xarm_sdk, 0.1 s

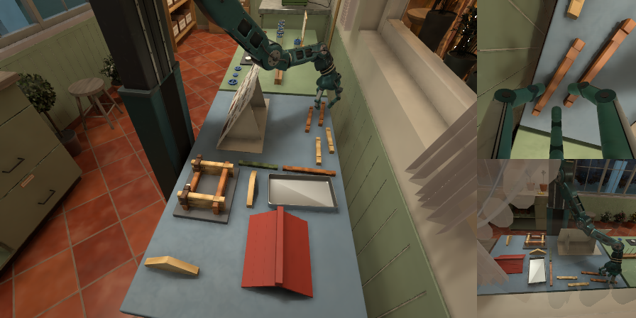R 504 334 57, 0 0 -100, -100 10 0, 44, tips 0 -30 153, 26 15 152, -26 15 152. Base. Camera 338 -671 666, -17 68 -71, 98 21 -3
arm.set_servo_cartesian([504.4, 334.1, 56.6, -179.8, -0.3, -95.7])
arm.set_gripper_position(253)
arm.move_thumb(0.0, -30.4, 152.5)
arm.move_index(25.9, 15.0, 152.2)
arm.move_middle(-26.4, 15.3, 152.3)
base.move(0.0, 0.0, 0.0)

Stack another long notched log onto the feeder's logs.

arm.set_servo_cartesian([504.6, 333.3, 52.0, -180.0, 0.1, -95.7])
arm.set_gripper_position(256)
arm.move_thumb(0.0, -30.6, 152.6)
arm.move_index(26.3, 15.0, 152.3)
arm.move_middle(-26.6, 15.6, 152.4)
base.move(0.1, 0.0, 0.0)
